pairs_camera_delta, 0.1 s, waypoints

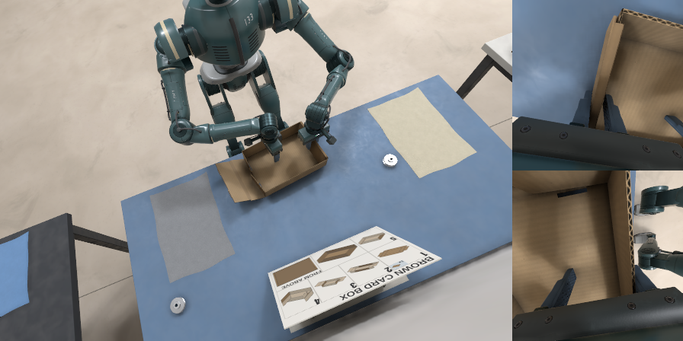R 63 -79 1114, 10 39 91, -50 -78 39, 75. L 226 -105 1090, 11 42 90, -89 45 -11, 20. Base. Camera 1776, -11 -42 -90

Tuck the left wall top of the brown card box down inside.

R: position x=+0 y=+1 z=+1 rotation rx=+0.2 ry=-0.1 rz=+0.0 grip=-1 | L: position x=+1 y=+2 z=+3 rotation rx=+0.2 ry=-0.3 rz=+0.3 grip=-3 | base forward=-1 left=+0 turn_left=+0.0
